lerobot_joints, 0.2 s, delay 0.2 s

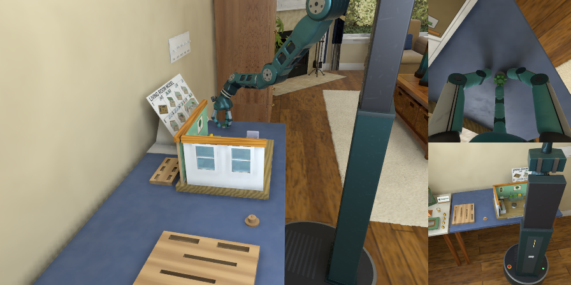R joints 28 33 47 38 -63 108, 554 -182 17, 0 0 -100, -85 -52 0, 34, tips 0 -26 153, 22 13 152, -22 13 152. Torso joints 738. Base. Camera -61 1133 631, 41 -80 -44, -90 -44 -5
{"j1.pos": 27.9, "j2.pos": 33.2, "j3.pos": 47.2, "j4.pos": 38.3, "j5.pos": -63.2, "j6.pos": 108.1, "grip.pos": 23, "thumb_x.pos": 0.0, "thumb_y.pos": -25.9, "thumb_z.pos": 152.6, "index_x.pos": 21.9, "index_y.pos": 12.6, "index_z.pos": 152.4, "middle_x.pos": -21.9, "middle_y.pos": 12.6, "middle_z.pos": 152.2, "t1.pos": 738.1, "forward.pos": 0.0, "left.pos": 0.0, "turn_left.pos": 0.0}

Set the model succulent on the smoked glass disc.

{"j1.pos": 27.9, "j2.pos": 33.1, "j3.pos": 47.3, "j4.pos": 38.2, "j5.pos": -63.2, "j6.pos": 108.1, "grip.pos": 7, "thumb_x.pos": 0.0, "thumb_y.pos": -12.8, "thumb_z.pos": 152.7, "index_x.pos": 11.9, "index_y.pos": 6.6, "index_z.pos": 152.4, "middle_x.pos": -11.4, "middle_y.pos": 6.4, "middle_z.pos": 152.3, "t1.pos": 738.1, "forward.pos": 0.2, "left.pos": 0.0, "turn_left.pos": 0.0}
